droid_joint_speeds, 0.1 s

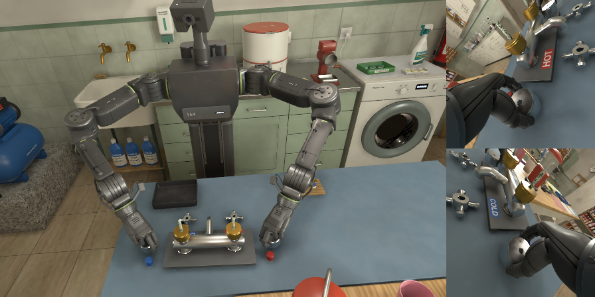R joints 84 47 -101 86 92 -37 -8, 597 -188 26, 0 0 -100, 72 69 0, 49, tips 13 7 104, 20 69 105, 5 68 105, -8 35 47, -19 35 42. L joints 95 43 -120 83 109 -29 -17, 603 191 26, 0 0 -100, -70 72 0, 49, tips 12 -9 104, 20 -70 106, 5 -70 105, -8 -36 47, -18 -35 43. Torso joints 679. Base. Camera 1136 67 735, -82 -1 -57, 3 100 -6

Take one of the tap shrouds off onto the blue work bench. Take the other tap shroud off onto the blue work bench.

[0.00, 0.00, 0.00, 0.00, 0.00, 0.00, 0.00, 0.58, 0.000, 0.000, 0.000, 0.000, 0.000, 0.000, 0.000, 0.000, 0.000, 0.000, 0.000, 0.000, 0.000, 0.000, 0.000, 0.00, 0.00, 0.00, 0.00, 0.00, 0.00, 0.00, 0.58, 0.000, 0.000, 0.000, 0.000, 0.000, 0.000, 0.000, 0.000, 0.000, 0.000, 0.000, 0.000, 0.000, 0.000, 0.000, 0.000, 0.000, 0.000, 0.00]
